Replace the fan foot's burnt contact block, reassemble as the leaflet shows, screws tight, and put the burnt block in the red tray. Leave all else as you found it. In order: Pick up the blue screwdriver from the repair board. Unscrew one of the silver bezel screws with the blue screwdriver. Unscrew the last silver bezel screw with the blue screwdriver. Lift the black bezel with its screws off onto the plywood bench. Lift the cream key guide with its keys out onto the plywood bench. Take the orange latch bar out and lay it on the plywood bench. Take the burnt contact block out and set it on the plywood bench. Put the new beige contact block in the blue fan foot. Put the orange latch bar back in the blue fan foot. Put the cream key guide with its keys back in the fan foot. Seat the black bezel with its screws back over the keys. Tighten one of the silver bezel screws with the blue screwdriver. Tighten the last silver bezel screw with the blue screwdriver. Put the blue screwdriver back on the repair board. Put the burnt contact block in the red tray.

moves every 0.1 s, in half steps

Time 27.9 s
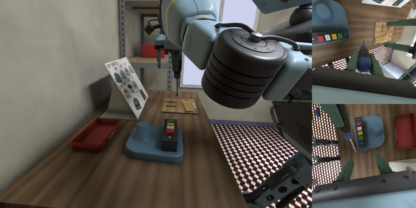C518 R514531448500592460400501503058e568504521 L522525421510587548536452580029e536512329

R466564589536504499500 L498504502453550525500
R466564587534504499500 L496504502453550523500e506440582
R466562585534504499500 L494506502455550523500e514428570
R470554575530504499500 L494516504466538519500e517438546
R476542561524502499500 L496526506478524513500e513462528
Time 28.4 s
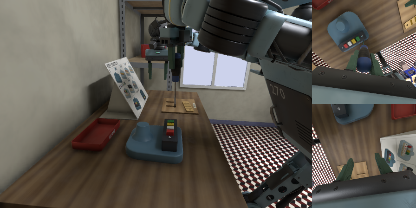C518 R504547471499599489400500507058e567505521 L521527422502600505575495566029e538495348

R483538544520502497500 L498536502e502496512
R485518532514502502500 L498524502498502502500
R492514518 L500520498
R498502506502500500500 L500506500
hold
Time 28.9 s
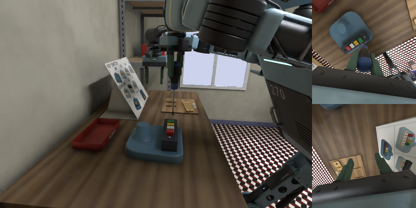C518 R501553479500600500400500508058e566506520 L520533422500600500578500562029e538495349

hold
hold
L498502502
L498506504
L496510506
L496510506
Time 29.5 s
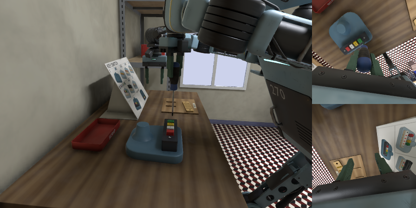C518 R502553479500600500400500508058e566506520 L520535423500600500578500563029e538496350

L496510506
L498510506
L498510504
L498510502
L500510500
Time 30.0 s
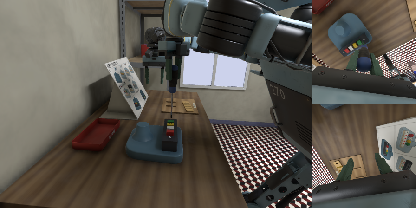C518 R502553479500600500400500508058e566506520 L519537424500600500578500563029e538498351

L500508500
L500508500
L500508500
L500510498
L500510498
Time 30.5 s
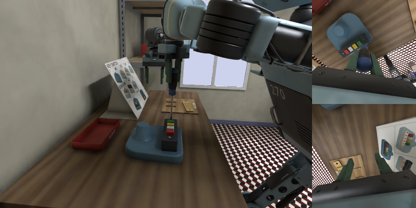C518 R502553479500600500400500508058e566506520 L519540424500600500578500563029e537499350

L500500500500500500500
hold
hold
hold
hold
hold
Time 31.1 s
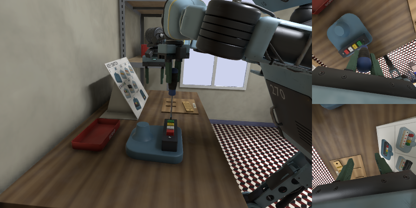C518 R502553479500600500400500508058e566506520 L519540424500600500578500562029e537499350

hold
L500498500
L500496500500500498500
L502502500
L502510500500494500500
L502510500500456500500
L500510500500416498500
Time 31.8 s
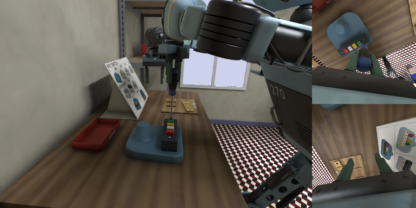C518 R502553479500600500400500508058e566506520 L519540424499600500569500572029e537499350

L500510500500396498500e500496498
L500510500500392498500e500490498
L500508500498392498500e504492500
L500508502498390498500e504490500
L500508502498390498500e504488500
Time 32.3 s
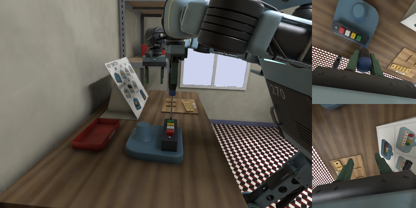C518 R502553479500600500400500508058e566506520 L519540424500600500477500597029e538496350

L500508500500392498500
L500508500500392498500
L500508500500392498500e502490500
L500508502498392498500e504486504
L500508502498392498500e504488502
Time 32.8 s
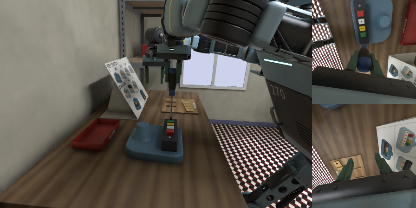C518 R502553478500600500400500508058e566506520 L519540424500600500406500533029e539493350

L500508500498392498500e504488500
L500508500500392498500e504488498
L502508500500390500500e504488496
L502508500498400500500e504490498
L500508500500436498500e502492502
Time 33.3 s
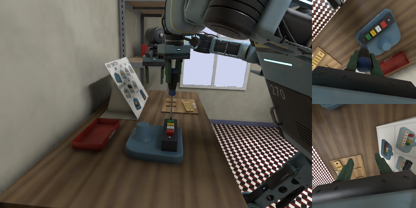C518 R502553479500600500400500508058e566506520 L519540424500600500420500439029e540489350

L500508500500476498500e500500500
hold
hold
L500498500
L500490500500508498500
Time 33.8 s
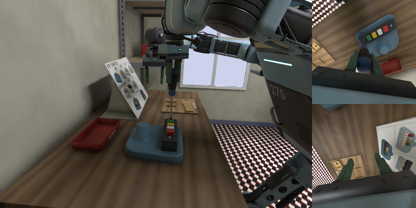C518 R502553479500600500400500508058e566506520 L519540424500600500427500431029e540488350

L500490500500544498500
L500496502500584500500e498508502
L500500502502604502500
L500498500502608502500
L500500500500606500500e496514502
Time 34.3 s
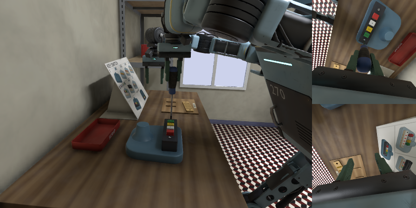C518 R502553479500600500400500508058e566506520 L519539424500600501400500497029e539491350

L500500500500606500500
L500500500502608500500
L500500500502608500500e496514498
L500498500502608500500
L502498500502608500500e498508500
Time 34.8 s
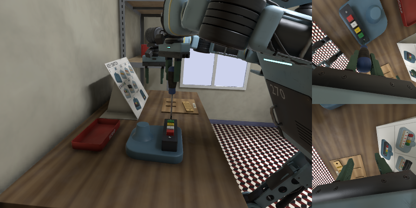C518 R502553479500600500400500508058e566506520 L519538424501600500444500583029e538495350

L500502500500608502500
L500500500502606502500
L502500502502608500500e498510504
L500500500502608500500
L500498500502608500500
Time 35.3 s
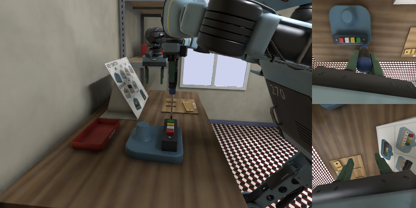C518 R502553479500600500400500508058e566506520 L519538424500600501541499591029e538498350

L500502500500600500500e498510504
L500508500500562500500
L500514500500514500500
L500510500500454500500
L500506500500408500500e500492500
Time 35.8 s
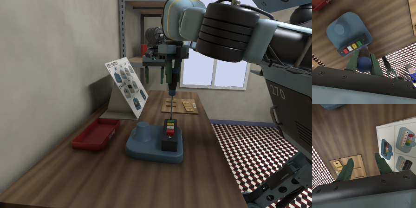C518 R502553479500600500400500508058e566506520 L519540424500600500568500573029e537500351

L500506500500386498500
L500506500498382498500e502490498
L500506500498382498500
L500506500498382498500e500490500
L500506500498382498500
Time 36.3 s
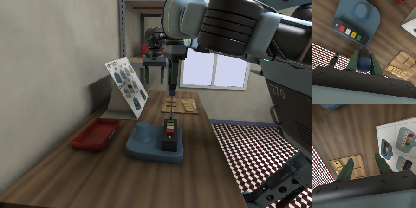C518 R502553479500600500400500508058e566506520 L519540424500600501468500595029e538497350

Re500500500 L500506500498382498500e504486500
L502506500498382498500
L502506500498382500500
L500506500498382498500e504486500
L500506500500382498500
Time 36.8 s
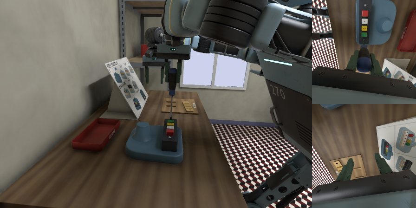C518 R502553479500600500400500508058e566506520 L519540424500600500401500516029e539493350

L500506500498382498500e506484498
L500506500498382498500
L500506500498382498500e506484502
L502506500498384500500
L502506500498382500500e506482504
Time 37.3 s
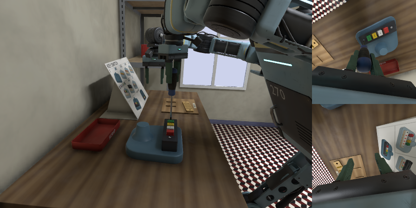C518 R502553479500600500400500508058e566506520 L519540424500600500440500420029e540488350

L502506500498382498500
L500506500500382498500e508478504
L500506500498382498500
L502506500498382498500
L502506500498390498500e510480504
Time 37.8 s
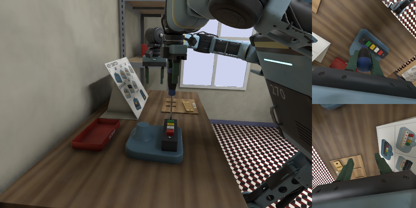C518 R502553479500600500400500508058e566506520 L519540424500600500543500410029e543483351

L502506500500430498500
hold
L502506500500494500500
L500506500500498498500
L500504500
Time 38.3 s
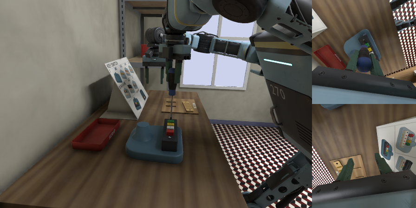C518 R502553479500600500400500508058e566506520 L519540424500600500569501428029e544481351

L500498500
L500490500500508500500
L500490500500548500500
L500494500500592500500e492518496
L500500500500612500500
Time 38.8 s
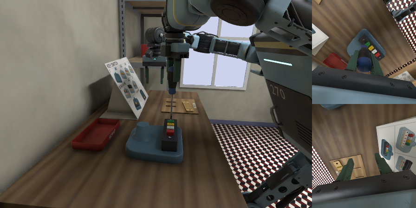C518 R502553479500600500400500508058e566506520 L519538424500600500539500408029e543483351

L498500500502614500500e490520500
L500500500502616498500
L500498500502616500500e492518500
L500500500500616500500
L500500500500616502500e494516502
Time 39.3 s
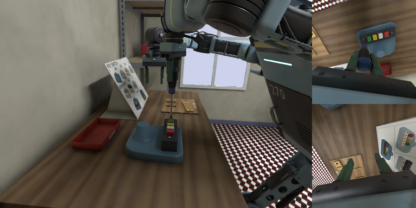C518 R502553479500600500400500508058e566506520 L518538424501600500437500422029e540488350

L502502502502616500500
L500500500502616500500e494518498
L500500500502616500500
L500498500502616500500e496512502
L500500500500616502500
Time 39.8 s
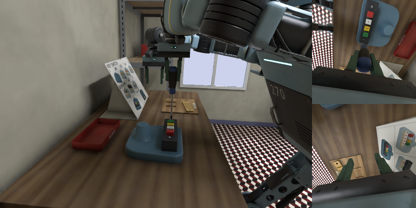C518 R502553479500600500400500508058e566506520 L519538424501600500402501519029e539493350

L500500502502618502500e498508500
L500500500502616500500
L500500500500616500500
L500500500500616500500e496516504
L500500500502616500500
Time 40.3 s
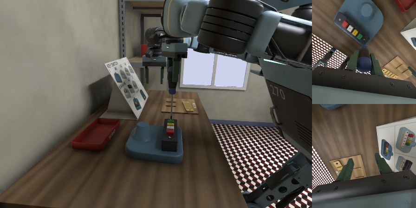C518 R502553479500600500400500508058e566506520 L519538424501600500473500596029e538497351

L500500500502616500500e498508498
L500502500502616500500
L502498500502616500500e498510500
L502500500502608500500
L500508500502568502500
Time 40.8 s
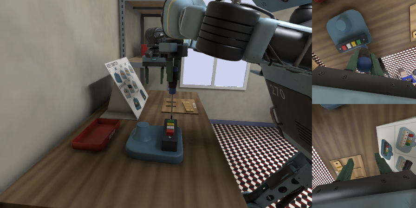C518 R502553479500600500400500508058e566506520 L519538424501600500571499571029e537500351

L500514500500516500500
L500510500498456500500e502496496
L500506500498408498500e502488500
L500506500500388498500
L500506500500384498500
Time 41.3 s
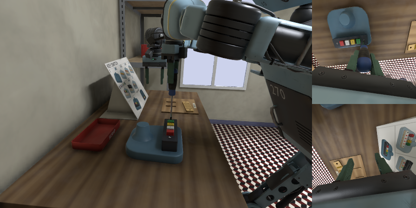C518 R502554479501600500400501508058e566506520 L519540424500600501532499595029e537499350

L500506500498382498500e500490500
L500506502498382498500
L502506502498384498500e504488502
L502506500498384498500
L500506500500384498500
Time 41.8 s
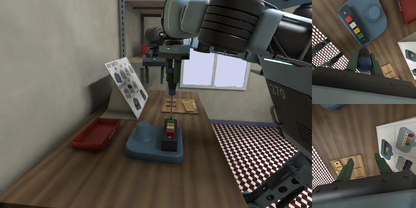C518 R502553479500600500400500508058e566506520 L519540424500600500431500572029e538496350

L500506500498384498500e504490496
L500506500498384498500
L502506500498384498500e504484502
L502506500498382500500
L502506500498382500500
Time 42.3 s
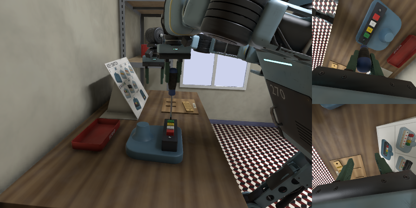C518 R502553479500600500400500508058e566506520 L519540424500600500404500472029e539492350

L500506500498384498500e506484500
L500506500500384498500
L500506500498384498500
L500506500498382498500e506484502
L502506500498384498500
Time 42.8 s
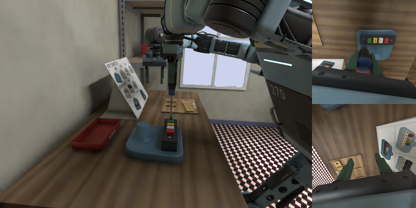C518 R502553479500600500400500508058e566506520 L518540424500600500480501402029e541488350

L502506500498384500500e510476502
L502506500498384500500
L500506500498390498500
L500506500498432498500e506488504
L500506500500474500500
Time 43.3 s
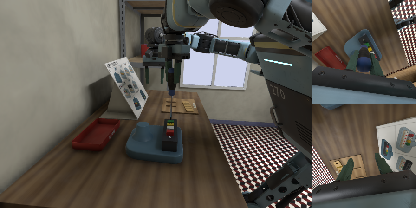C518 R502553479500600500400500508058e566506520 L518539424500600501568500426029e543482351

L502506500500496500500
hold
L500504500
L500498500
L500490500500508500500
L500490500500548500500
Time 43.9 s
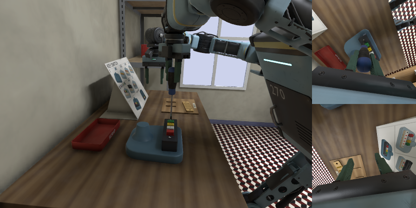C518 R502553479500600500400500508058e566506520 L519538424500600501564500423029e543482350

L500494500500592500500e492516502
L500500500500614500500
L500500500502616500500e492518498
L500500500502616500500
L500498500500616500500
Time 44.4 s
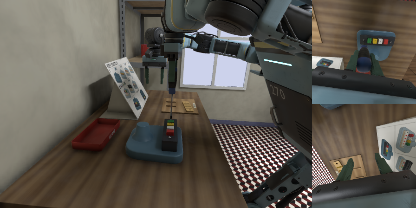C518 R502553479500600500400500508058e566506520 L519538424500600501465501406029e541487350

L500500502500616500500e494518502
L500500502502616500500
L500500500502616500500e496512498
L500502500502616500500
L500498500502616500500
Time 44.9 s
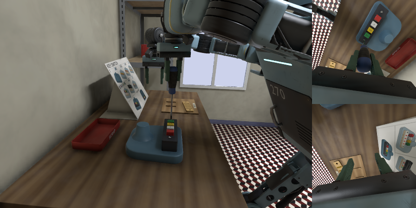C518 R502553479500600500400500508058e566506520 L519538424501600501401501487029e539492350

L500498500500616502500e496514502
L500500500500618502500
L502500502502616500500e496514504
L500502502502616500500
L500500500502616500500e498510498
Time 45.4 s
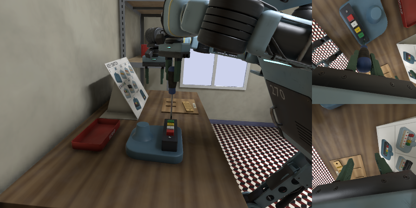C518 R502553479500600500400500508058e566506520 L519538424500600500443500582029e538497350

L500498500502616500500
L500500500502616500500
L500502500502618502500e496508502
L500500500500616502500
L502498498500616500500
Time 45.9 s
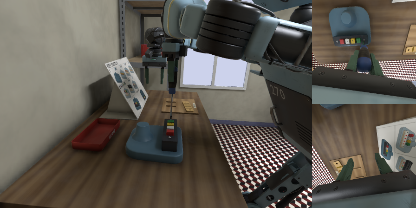C518 R502553479500600500400500508058e566506520 L519538424500600500546500589029e537499351

L502500500502608500500e498508500
L500508500502568500500
L500514500500516500500
L500512500500456500500
L500506500500408498500
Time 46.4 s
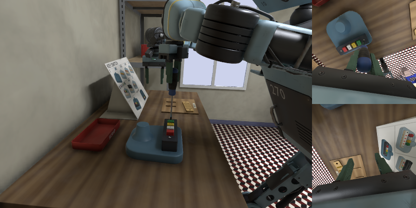C518 R502553479500600500400500508058e566506520 L519540424500600501561500579029e537501350

L500506500498386498500e502492498
L500506500498382498500
L500506500498382498500e502490498
L500506500498382498500
L500506500498380498500
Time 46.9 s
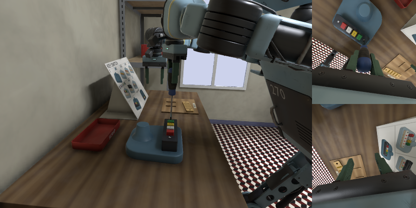C518 R502553479500600500400500508058e566506520 L519540424500600501459500591029e537498350

L500506500498382498500e502488500
L500506500498382498500
Re500500500 L500506500498382498500e504486500
L502506500498382498500
L502506500498382500500
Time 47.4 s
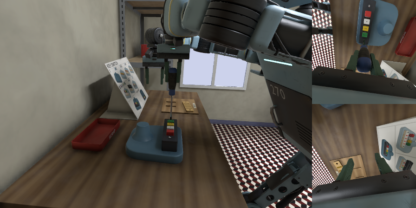C518 R502553479500600500400500508058e566506520 L519539424500600500400500505029e538495350

L502506500498382498500e504486500
L500506500500382498500
L500506500498382498500
L500506502498382498500e506482504
L500506502498382498500
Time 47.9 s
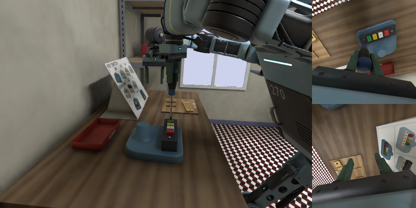C518 R502553479500600500400500508058e566506520 L518539424500600500449500414029e540490350

L502506500498382500500
L502506500498382500500e506484500
L500506500500382498500
L500506500498382498500e510478502
L500506500498390500500
